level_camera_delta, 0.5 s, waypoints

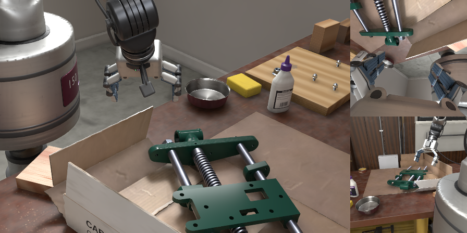R -44 491 861, 7 87 49, -100 6 2, 120. Camera 718, 2 54 84, 100 -4 0

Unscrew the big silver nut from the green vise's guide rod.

R580525552480464501500
